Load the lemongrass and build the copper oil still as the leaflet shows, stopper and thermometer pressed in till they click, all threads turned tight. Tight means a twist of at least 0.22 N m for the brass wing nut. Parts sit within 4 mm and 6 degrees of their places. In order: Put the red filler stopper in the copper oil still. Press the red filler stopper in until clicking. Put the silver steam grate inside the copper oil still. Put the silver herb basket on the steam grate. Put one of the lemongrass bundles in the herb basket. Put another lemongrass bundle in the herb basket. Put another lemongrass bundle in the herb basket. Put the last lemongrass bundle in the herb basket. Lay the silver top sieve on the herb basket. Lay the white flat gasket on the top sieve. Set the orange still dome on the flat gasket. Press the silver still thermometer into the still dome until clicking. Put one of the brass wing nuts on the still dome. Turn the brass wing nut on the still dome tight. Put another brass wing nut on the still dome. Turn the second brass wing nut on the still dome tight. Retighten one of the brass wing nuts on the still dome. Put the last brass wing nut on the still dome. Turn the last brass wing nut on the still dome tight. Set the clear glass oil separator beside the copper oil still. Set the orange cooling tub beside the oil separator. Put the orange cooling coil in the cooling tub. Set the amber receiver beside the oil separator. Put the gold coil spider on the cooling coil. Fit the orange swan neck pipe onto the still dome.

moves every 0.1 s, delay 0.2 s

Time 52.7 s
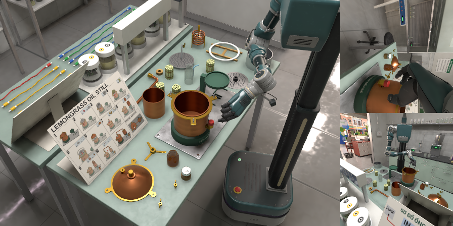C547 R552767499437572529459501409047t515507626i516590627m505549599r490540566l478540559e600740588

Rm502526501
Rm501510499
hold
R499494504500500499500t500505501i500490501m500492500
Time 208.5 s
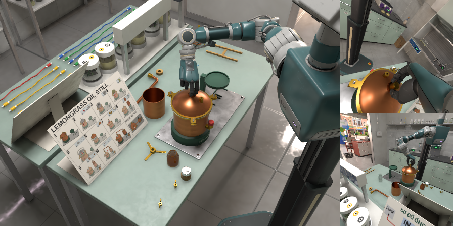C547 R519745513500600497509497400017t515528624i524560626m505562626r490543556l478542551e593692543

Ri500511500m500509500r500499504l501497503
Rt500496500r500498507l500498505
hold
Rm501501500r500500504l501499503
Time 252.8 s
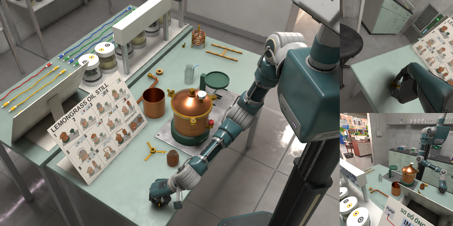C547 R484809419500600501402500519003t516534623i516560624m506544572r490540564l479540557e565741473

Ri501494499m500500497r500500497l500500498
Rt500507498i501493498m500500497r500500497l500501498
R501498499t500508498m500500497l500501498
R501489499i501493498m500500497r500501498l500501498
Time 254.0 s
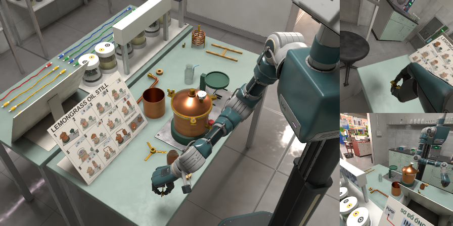C547 R488786419500600501400500500002t516535623i516559625m507545563r490542557l478542551e565739484

R513449498500481500500
R513448498500481500500
R513448498500480499500
R513448498500480499500
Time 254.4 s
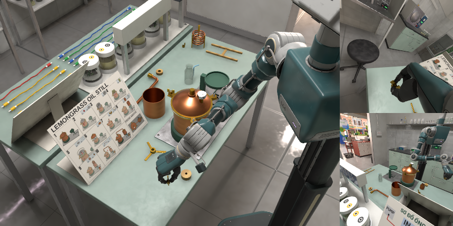C547 R494764418499600501404500472001t516535624i516559624m507545563r490543556l478542551e560734494

R513449498500481499500e473483511
R512454499500483500500
R510460499500486500500
R508471498500490499500
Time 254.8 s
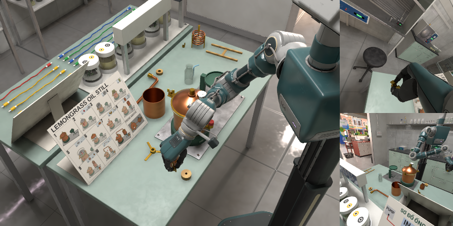C547 R500740418500600501417500444001t516535624i516559624m507545563r490543556l478542551e548727500

R505481498500493499500
R503491499
hold
hold
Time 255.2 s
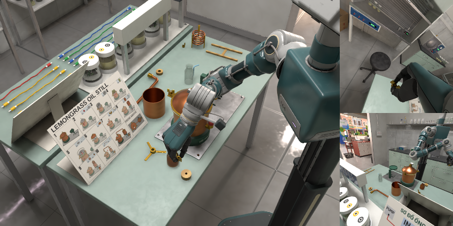C547 R502730417500600501425501433001t516535624i516559624m507545563r490543556l478542551e543724500

hold
B499498500
B498494500
B495489500
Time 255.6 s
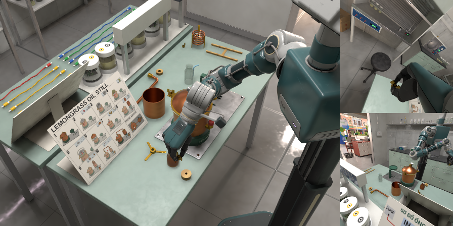C547 R502729418500600501426501433001t516535624i516559624m507545563r490543556l478542551e543724500

B493483500
B490476500
B488470500
B485465500
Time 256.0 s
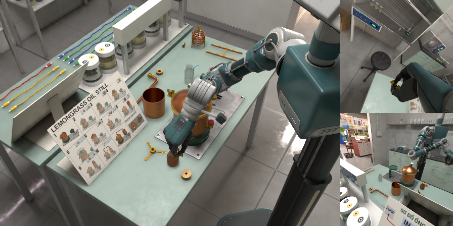C547 R504729424500600501426501433001t516535624i516559624m507545563r490543556l478542551e545724508

B483461500
B482458500
B481454499
Rt499508497i502490497 B480451499
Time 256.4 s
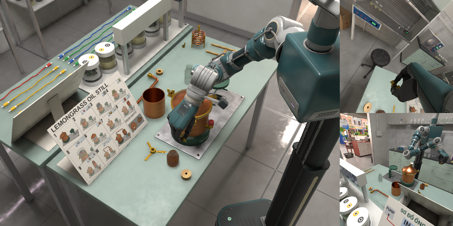C547 R507729442500600501426501433001t516535624i516559624m507545563r490543556l478542551e548724525

B478448500
B477447500
B477446500
B477445499
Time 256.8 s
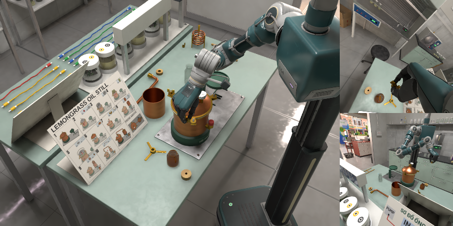C547 R512729465500600501426501433002t515535623i516559625m507545563r490543556l478542551e553724548

B478445500
B478447500
B479449500
B479452499
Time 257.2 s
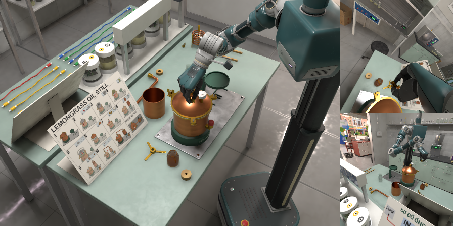C547 R517729487500600501426501433002t514535623i516559625m507545563r490543556l478542551e557724566

B481454500
Rt501509498 B482458500
B484462500
B486467500
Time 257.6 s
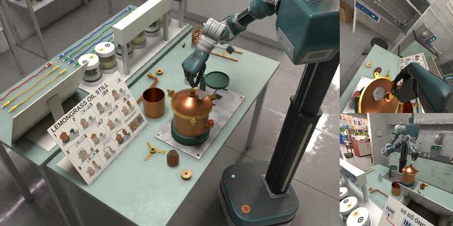C547 R522729511500600501426501433002t514535623i516559625m507545563r490543556l478542551e562724593

B488472500
B491478500
B493484500
B496490500
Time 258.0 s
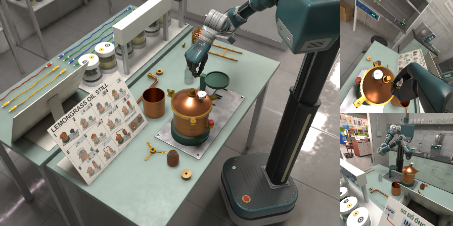C547 R524729524500600501426501433002t515535624i516559625m507545563r490543556l478542551e565724606

B498495500
hold
hold
hold
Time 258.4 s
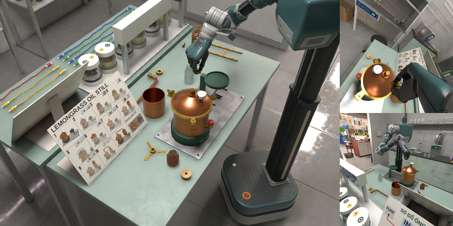C547 R525729527500600501426501433002t515535624i516559625m507545563r490543556l478542551e565724609

hold
R504502499500497500500t502509497i501491497
R506504497500494500500
R508506496500491500500
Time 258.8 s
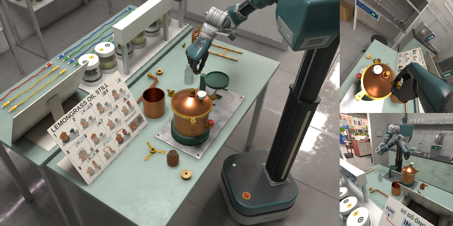C547 R525729527500600501427501432002t515535624i516559625m507545563r490543556l478542551e566724609

R510508496500489500500
R512510497500486501500
R514512497500483500500
R515513497500482500500
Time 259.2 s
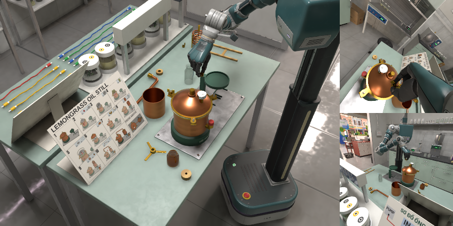C547 R528732526500600501436501423001t516535624i516559625m507545563r490543556l478542551e567723611

R514514496499482500500
R514514496499482500500
R515513496500482500500
R515513497500482500500
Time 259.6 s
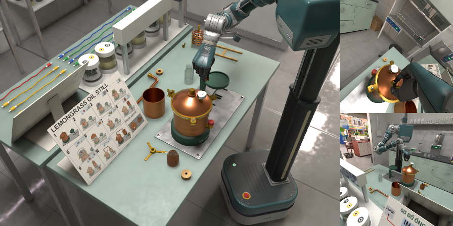C547 R534738524500600500459500409001t516535624i516559625m507545563r490543556l478542551e569722616

R514514497500482500500
R514514498500482500500
R514513498500482500500
R513516498500483500500
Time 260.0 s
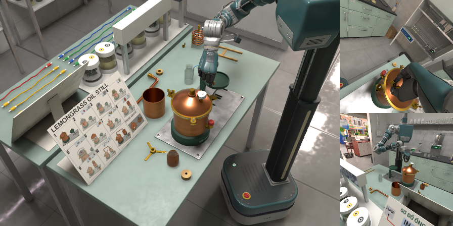C547 R539744523499600501484501401001t516535624i516559625m507545563r490543556l478542551e570721619

R512518498500485500500
R508518499500490500500t499508497
R504515499
R502509499500499500500
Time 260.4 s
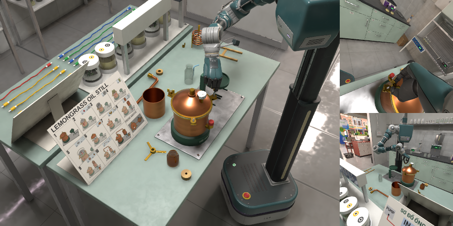C547 R544751523499600501508501400001t516535624i516559625m507545563r490543556l478542551e570720619

hold
hold
hold
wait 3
R502500499
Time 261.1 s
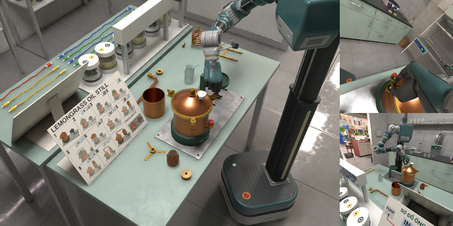C547 R544754523499600501510501400001t515535623i516559625m507545563r490543556l478542551e571720619

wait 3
R500502499
R498504499499499500500
R499506499
R500507500499500500500
R502508500
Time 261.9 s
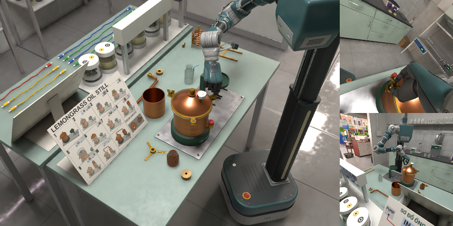C547 R544756523499600500511500401001t515535623i516559625m507545563r490543556l478542551e571721620

R501506499
R501504499
hold
hold
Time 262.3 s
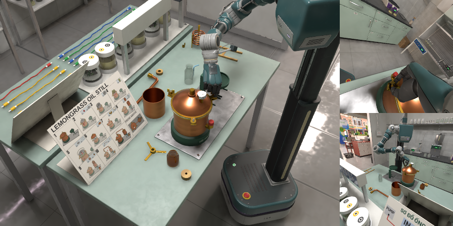C547 R544758523500600499510499401002t515535623i516558624m507545563r490543556l478542551e572721620

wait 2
Rt500505499i500495499
Rt499500500i500499500
Rt500499500i500501500
Rt500498500i500502500
Rt500498500i500502500
Rt500497500i500503500
Rt500497500m500500502r500499502l500499501
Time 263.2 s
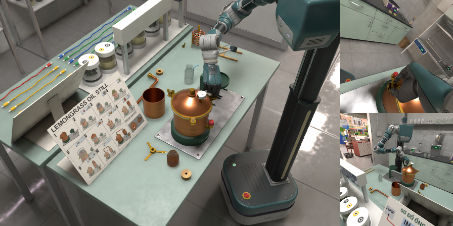C547 R544759523500600499510499401004t515533624i516560625m507545563r490543556l478542551e572721620

Rt500497500i499503500m500498504r500497503l501498503
Ri499503500m500499507r500497505l501498506
Rt500498501m500500504r500499506l500500504
Rm500500503l500500502
Rm500500502r500500502l500500502
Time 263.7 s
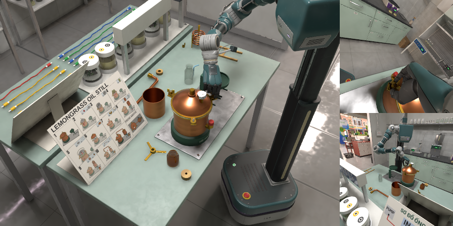C547 R544759523500600499510499401010t515529624i515565625m507543567r490540559l479540554e572721620

Ri500500501r500500502
Rm500500502r500500502l500500502
Rm499500502r500500502
R502496499t501495500i500505500m499500502
R502491499501500500500t501489500i500511500m500500502
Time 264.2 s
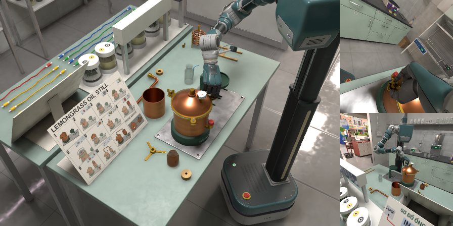C547 R544759523500600499510499401012t514527625i515566626m507543571r490540565l478540558e572721620

R501488499t501485500i500515500m500500502l501499501
R500487499501499500500t500485500i500515500
R500488502
R499490506501500500500
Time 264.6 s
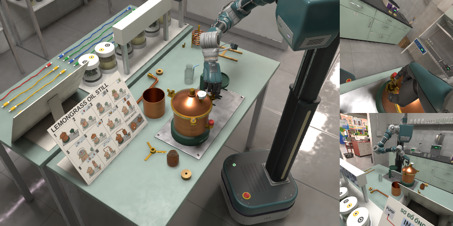C547 R544755523500600500510500401031t515515625i515579626m506543574r490540566l479539559e571721620

R499494509
R497497511
R497501509
R499506506
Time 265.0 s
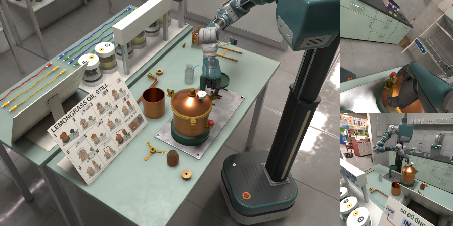C547 R543752526500600501511501401042t515508625i515586626m506543574r490540566l479539560e570718621

R500510503
R501511500
R501508499
hold
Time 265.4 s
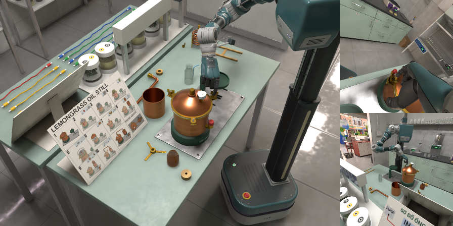C547 R542754529500600501511501401042t515507625i515586626m506543574r490540566l479539560e571717624

hold
hold
R497499503
R493499507
R493500510
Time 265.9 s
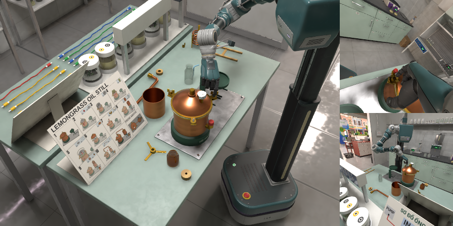C547 R541756529500600501511501401042t515507625i515586626m506543574r490540566l479539560e572717624

R496500511
R501500512
R505500512i500495500
R510500511
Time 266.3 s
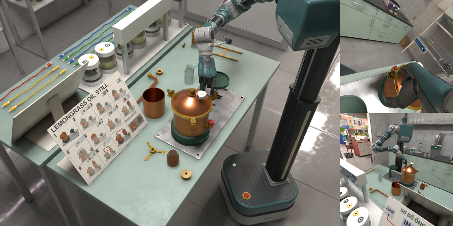C547 R539756534500600501511501401044t515507625i515591625m506543574r490540566l479539560e573715628

R514500507i501492500
R516500502i501492500
R517500497i502493500
R514501491
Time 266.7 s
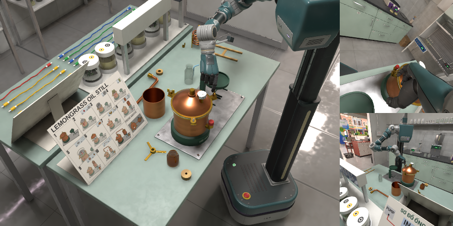C547 R542756537499600501510501401042t515507625i514587625m506543574r490540566l479539560e575713631

R511501487i502500500e501510491
R506501485i501503500
R501500485i501505501
R496500487i500507501
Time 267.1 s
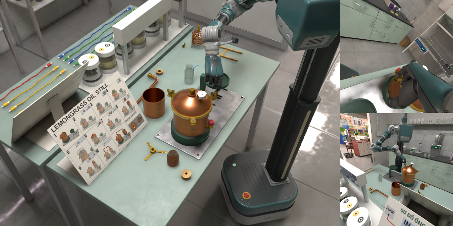C547 R546756534500600501510501401038t515508625i516579625m506543574r490540566l479539560e576715630

R491500489i500508500
R488500493i499508500
R487499498500500500500i498507499
R488499503i498505499
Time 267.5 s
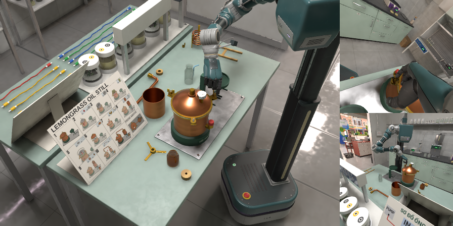C547 R543756529500600501511501401041t515508625i517585626m506543574r490540566l479539560e573718624

R489500508i498502499
R493500511i498499500
R498499513
R504500513i498494501
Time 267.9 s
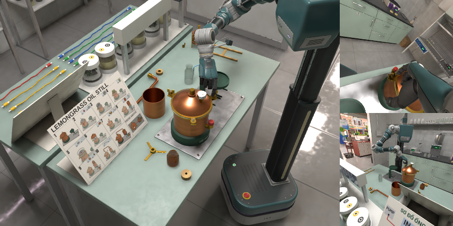C547 R539756532500600501511501401045t515507625i516593625m506543574r490540566l479539560e572716626

R508500511i499492501
R512500508i500490501
R515500504i502489501
R516500500i503489501
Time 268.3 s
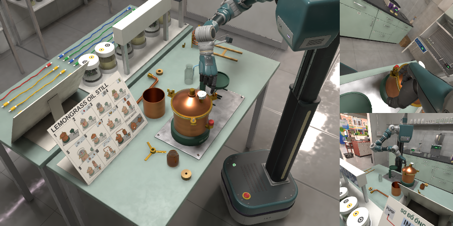C547 R541756536500600501511501401045t515507625i512593625m506543574r490540566l479539560e574714629

R516500494i503493500
R512500489
R508501485i502501500
R502501485i502504500
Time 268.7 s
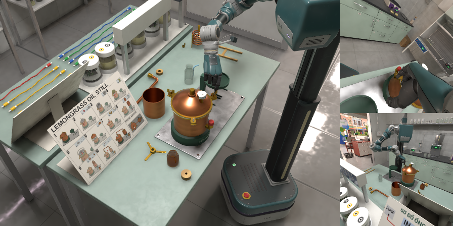C547 R546756535500600501510501401038t515507625i514579625m506543574r490540566l479539560e577715630

R497500486i502506501
R493500489i501507500
R490500491i500508500
R488500497i499508500
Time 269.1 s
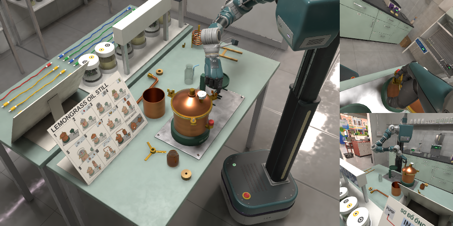C547 R545756530500600501511501401038t515508625i517580626m506543574r490540566l479539560e575717626

R486499501i498508500
R488499506
R491500510
R496500513i497498500
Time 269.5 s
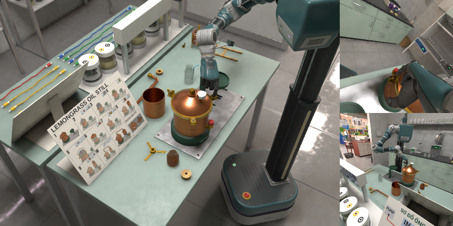C547 R541756530500600501511501401044t515508625i517590626m506543574r490540566l479539560e572718624

R501500514i497496500
R506500513i498493500
R510500510i499491500
R513500506i501489500
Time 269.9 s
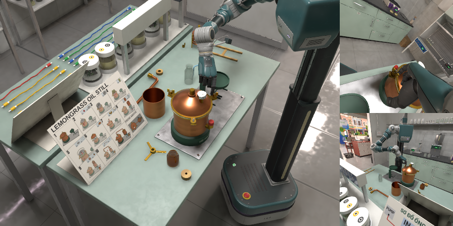C547 R540756535500600501511501401046t515507625i513595625m506543574r490540566l479539560e574715629

R516500502i502489501
R517500496i503491501
R515500491
R509500487i503499500
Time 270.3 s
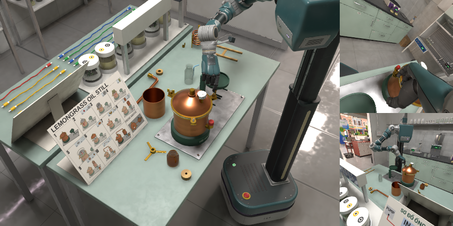C547 R545756536500600501510501401040t515507625i513582625m506543574r490540566l479539560e577714631

R504500485i502502500
R498500485i502505501
R494500487i501507501
R491500491i500509500
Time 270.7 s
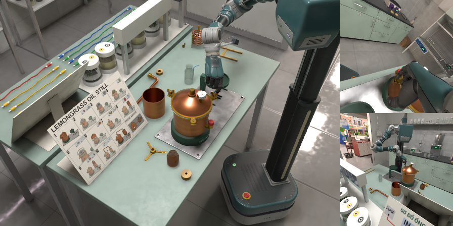C547 R546756531500600501511501401038t515508625i516578625m506543574r490540566l479539560e575717627

R488500495i499508500
R487500500i498508499
R487500505
R490500509i497503499
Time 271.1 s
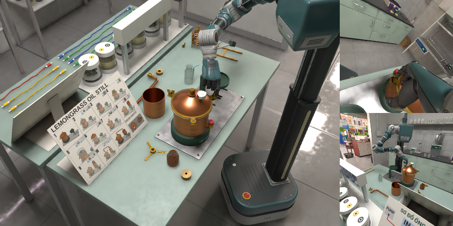C547 R542757529500600501511501401042t515508625i517587626m506543574r490540566l479539560e572718624

R494499512i497499500
R499499514i497497500
R504499513i498494501
R509500511i499492501
